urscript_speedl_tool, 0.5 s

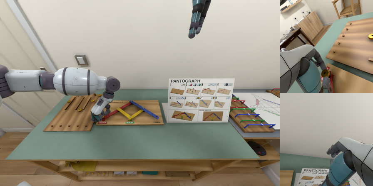R 208 41 433, 0 100 0, 45 0 89, 119, tips 21 -14 152, 30 130 154, 6 130 155. L -248 528 383, -1 100 2, 58 -2 81, 12, tips 24 -35 133, 26 -79 136, 9 -55 79. Base. Camera 569, 0 63 77, 100 0 0

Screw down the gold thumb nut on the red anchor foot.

speedl(in_tool([0.000, 0.000, 0.000, 0.00, 0.00, 0.00]), a=5) # right
rq_move(0) # right
set_thumb([0.000, 0.000, 0.000]) # right
set_index([0.000, 0.000, 0.000]) # right
set_middle([0.000, 0.000, 0.000]) # right
speedl(in_tool([0.003, 0.008, -0.009, 0.05, 0.01, -1.68]), a=5) # left
rq_move(222) # left
set_thumb([0.000, 0.003, 0.000]) # left
set_index([0.000, -0.006, -0.002]) # left
set_middle([0.000, 0.000, 0.000]) # left
set_base([0.000, 0.000, 0.000])
